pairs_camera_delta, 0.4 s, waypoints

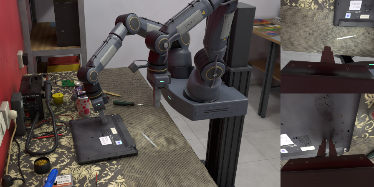R -160 115 1474, 25 86 45, -24 -40 89, 10. L 58 36 1183, 0 92 40, -24 -39 89, 0. Base. Camera 747, 1 -91 -41

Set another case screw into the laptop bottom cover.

R: position x=+39 y=-77 z=+16 rotation rx=-0.1 ry=+12.7 rz=+5.8 grip=+1 | L: position x=+0 y=+0 z=+0 rotation rx=-0.1 ry=+0.0 rz=+0.0 | base forward=+0 left=+0 turn_left=+0.0
